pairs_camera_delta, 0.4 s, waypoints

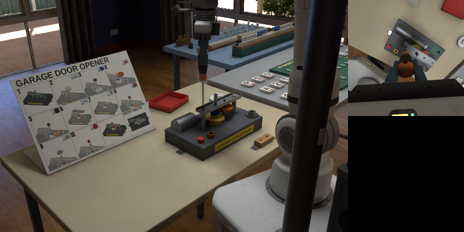R 92 -176 1160, 2 90 45, 18 -44 88, 31. Base. Camera 645, -3 -90 -44

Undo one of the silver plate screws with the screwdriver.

position x=+0 y=+4 z=+2 rotation rx=-1.0 ry=-43.9 rz=-22.0 grip=-9
